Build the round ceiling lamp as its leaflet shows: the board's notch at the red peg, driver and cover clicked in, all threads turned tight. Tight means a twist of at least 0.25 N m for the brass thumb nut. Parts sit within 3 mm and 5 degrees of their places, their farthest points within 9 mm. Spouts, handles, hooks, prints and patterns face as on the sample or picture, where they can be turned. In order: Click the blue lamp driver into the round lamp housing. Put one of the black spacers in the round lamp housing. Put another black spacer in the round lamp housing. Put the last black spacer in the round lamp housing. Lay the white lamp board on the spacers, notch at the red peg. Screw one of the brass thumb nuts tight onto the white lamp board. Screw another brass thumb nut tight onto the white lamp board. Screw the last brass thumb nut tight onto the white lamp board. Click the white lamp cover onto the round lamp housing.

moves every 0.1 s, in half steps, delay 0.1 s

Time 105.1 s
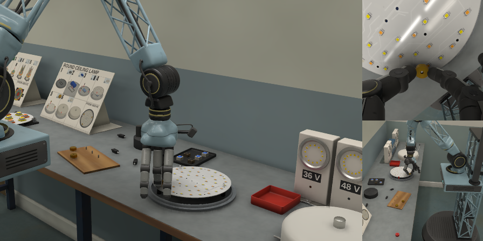C516 R488628557500600500489500401017t500478676i530595676m500518677r470595676e426465584

hold
hold
R500498498t500508497m500488496
R500496498498496500500t500503499m500496499
R500494498498484500500t500499500m500501500
R500492498500466500500
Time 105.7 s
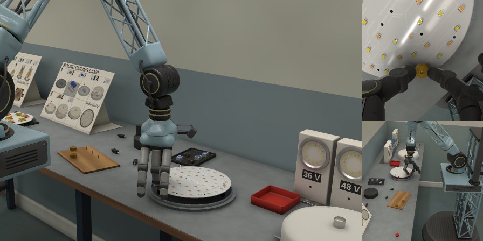C516 R488628557500600500488500401018t500477676i530595676m500518678r470595676e425466585

R500494500500438500500t500499500
R502498500500416500500m500501500
R502498501500404500500t500497500m500504500
R502498501500398500500i500504498m500505500r500504498
R500500502500398500500i500511494r500511494e519480454
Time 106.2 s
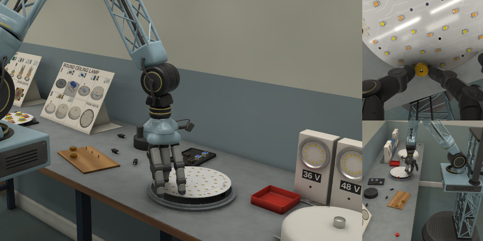C516 R488627557500600500546500411021t500475676i530595676m500520677r470595676e428461576

R500500502500398500500t500498500i500517491m500503501r500517491
R500500500500396500500i500519488r500516490
R500498500500394500500i500515489r500515490
R500500502500394500500i500511491m500501500r500512491
R500500502500394500500i500508493r500509493e518488456
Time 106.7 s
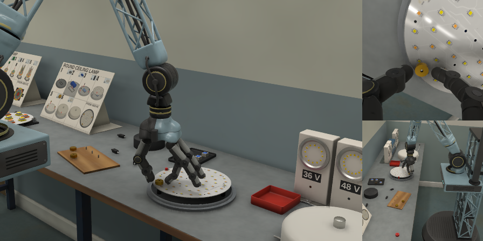C516 R488627557500600499599500489029t500472676i530616664m500525678r470614665e434456563

R498498500500394500500i500505496r500506495
R498498500500394500500
R499500502500394500500
R500500502500394500500
R498500500500394500500
